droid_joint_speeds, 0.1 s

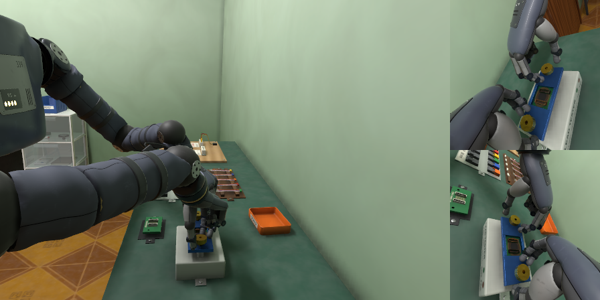R joints 60 37 -80 100 65 -49 0, 509 -49 92, 0 -1 -100, 48 88 -1, 41, tips 15 19 124, 24 75 125, 6 76 125, -10 40 61, -22 40 56. L joints 33 31 -49 110 34 -70 18, 499 72 91, 0 1 -100, -80 60 0, 41, tips 15 -18 124, 24 -74 125, 6 -75 125, -10 -41 61, -22 -40 56. Torso joints 754. Base. Camera 519 -660 446, 6 97 -24, 100 -5 4

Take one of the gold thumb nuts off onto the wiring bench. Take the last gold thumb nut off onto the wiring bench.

[-0.36, -0.15, 0.25, 0.40, -1.55, -0.82, 2.25, 0.57, 0.000, 0.000, 0.000, 0.000, 0.000, 0.000, 0.000, 0.000, 0.000, 0.000, 0.000, 0.000, -0.002, -0.006, 0.011, 0.45, 0.13, -0.23, -0.53, 1.56, 0.24, -2.04, 0.56, 0.000, 0.000, 0.000, 0.000, 0.000, 0.000, 0.000, 0.000, 0.000, 0.000, 0.000, 0.000, 0.000, 0.000, 0.000, 0.000, 0.000, 0.000, 0.00]
